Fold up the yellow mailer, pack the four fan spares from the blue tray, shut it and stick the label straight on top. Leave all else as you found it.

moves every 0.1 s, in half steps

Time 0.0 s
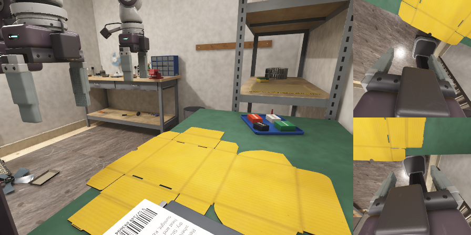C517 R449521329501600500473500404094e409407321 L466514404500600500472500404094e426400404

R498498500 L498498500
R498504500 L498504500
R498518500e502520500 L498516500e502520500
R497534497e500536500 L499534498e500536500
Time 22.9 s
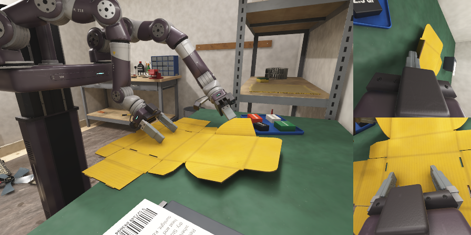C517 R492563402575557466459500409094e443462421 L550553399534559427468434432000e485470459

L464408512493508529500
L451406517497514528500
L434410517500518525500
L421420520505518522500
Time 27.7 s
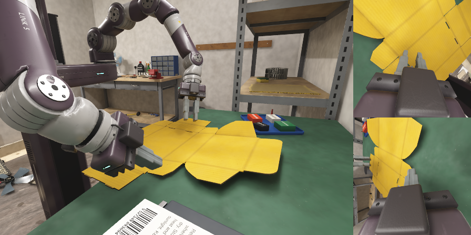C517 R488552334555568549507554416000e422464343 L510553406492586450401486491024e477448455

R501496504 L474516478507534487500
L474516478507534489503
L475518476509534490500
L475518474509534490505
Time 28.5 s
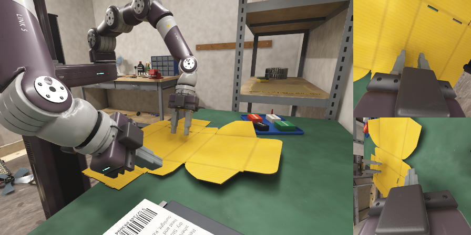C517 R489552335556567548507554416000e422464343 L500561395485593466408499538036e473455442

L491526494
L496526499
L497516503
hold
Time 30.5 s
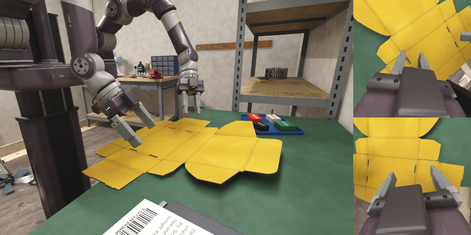C517 R478550372559581495475512404094e433436379 L512547411503583444403488477036e475442460

R525518570477522486500 L522480530488470509500
R533522567477522484500 L520480529488470509500
R537524568480522481500 L520480527485470511500
R538522566482522479500 L523482524485470511500
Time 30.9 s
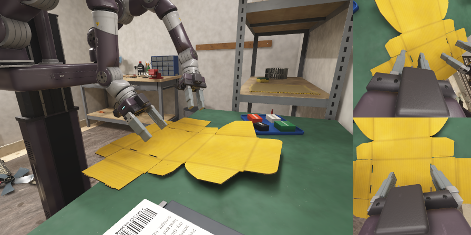C517 R485555387565571473460501408094e441445403 L517543418510577437412477458036e476440466

R536522564487522478500 L527488517485470511500
R532524557489520479500 L533496508483472512500
R518526535493514484500 L539504499480474514500
R505528514 L545510490480474514500
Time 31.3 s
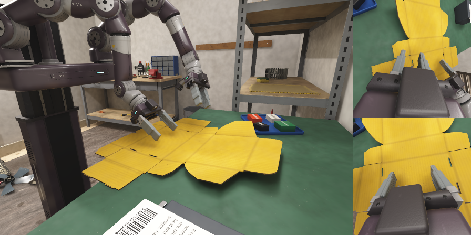C517 R491561399569559458448499415094e443458421 L525542420516570431425463445036e479444470

R500522500 L546512488480474514500
R499516498 L546512488480474516500
R496508501500496500500 L548510489478476515500
R495508503500492502500 L547512491478476515500
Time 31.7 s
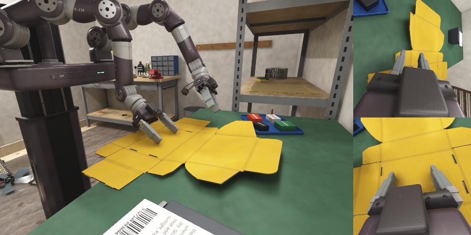C517 R491563400570558458448500414094e443462422 L535545418522562424442446439036e484453471

R496508501501488502500 L549512491477478517500
R496508499501488504500 L548512489479480518500
R496508499501490504500 L546512486479480518500
R496508499501490502500 L544510488480482516500
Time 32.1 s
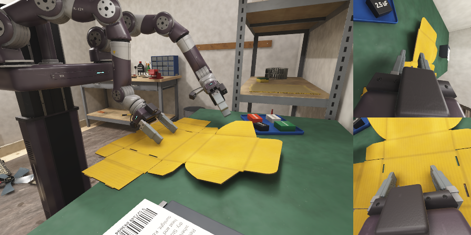C517 R492563401573558464455500411094e443461420 L546548416526553419460430441036e487465472

R494508499500490502500 L528506494486490509500
R494508501500490502500
R494508499501494504500
hold
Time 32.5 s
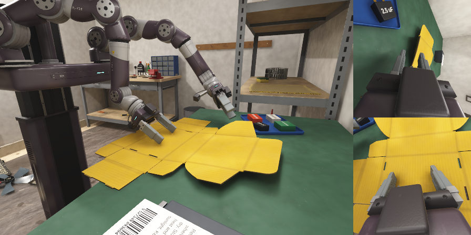C517 R491563401575557468461500408094e443461419 L550549415527548417465425444036e488470473

hold
R497508497
hold
hold
L497496497
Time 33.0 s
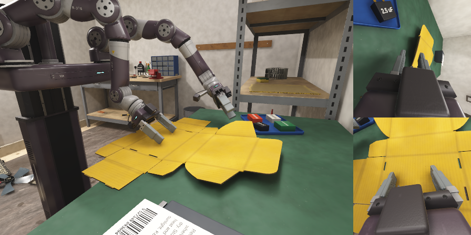C517 R491563401575558468461500408094e443461418 L549549415528548417465425444036e488470472

hold
L496498499
hold
hold
hold
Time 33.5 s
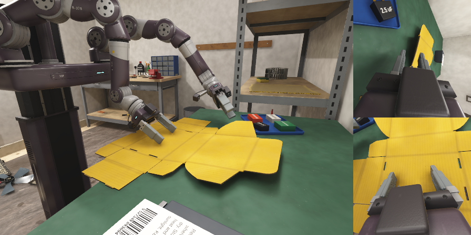C517 R491563401575558468461500408094e443461418 L549549415528548417465425444036e488470472

L494506474497502495500
L490514448492506490500
L488518438492506490500
L491516442492504492496
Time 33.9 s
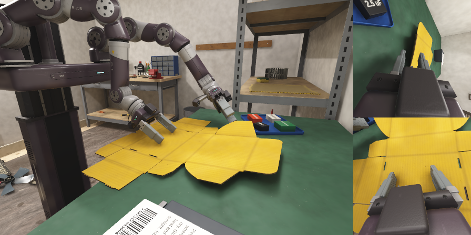C517 R491563401575558468461500408094e443461418 L548551407527544414460424448036e487475468

L497516450495504495500
L505516460499502498496
L509514463
L508514465500498498472
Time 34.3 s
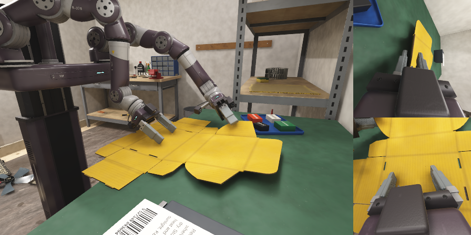C517 R491563401575558468461500408094e443461418 L549555398526541413457424451028e486484463

R497500497 L503508478
R495494497 L500500492498500500500
hold
R499494498500500500500 L498498501500498500500
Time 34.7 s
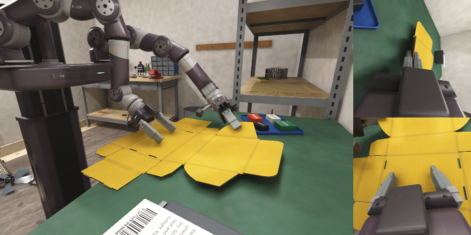C517 R491563401574559469461500408094e443460418 L550556394527541413457424451007e486487462

L497498512500494500500
L498498524500488500500
L499496529500486500500
L497498530502486500500
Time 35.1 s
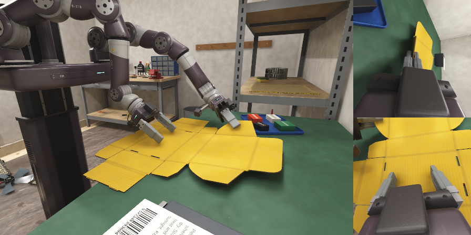C517 R491562401575559468461500408094e443460418 L550556399533541415461424448007e486483463

L497498530502486500500e509472506
Re499502498 L496498528500488500500e507478506
R498504500 L496498518500494498500
R498510500 L497498505500498498500
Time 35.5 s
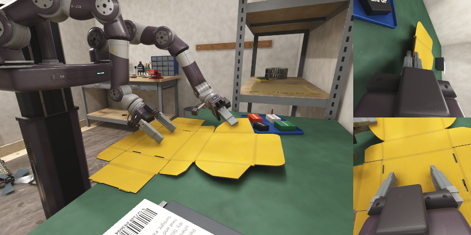C517 R491563401575559468461500408094e443460418 L550556404540541418465424445007e487478464

R498512500
R494514499
R495516497
hold
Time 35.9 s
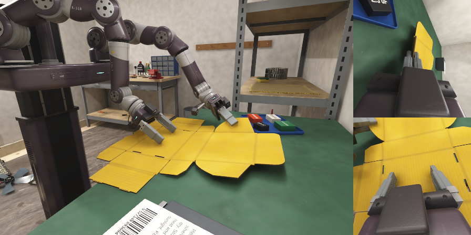C517 R492563401576557468461501408094e443462418 L550556404540541418464424445007e487478464

hold
hold
L498494491500502498510
L497486487501506494507
L490468489503516488500
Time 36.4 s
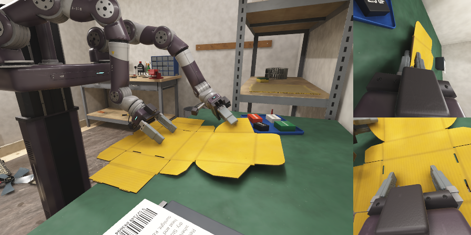C517 R492563401576557468461501408094e443462418 L550556404540541418463425445017e487478464

L484452498504528482500
L478444505505532481500
L473444508507534481500
Re510508500 L467446509509532480500e500476510
